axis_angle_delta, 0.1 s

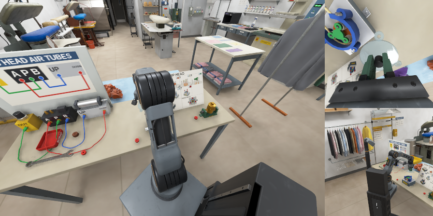R 451 -216 160, 0 -1 -100, 84 55 -1, 20. Base. Head -48 45. Camera -6 106 665, 47 -52 -71, -74 -67 0

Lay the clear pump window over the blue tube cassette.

position: -4.7 -0.2 0.3; rotation: 0.02 0.01 -1.00 15.7; gripper: 1.1
base: 0.0 0.0 0.0
head: 0.1 0.0
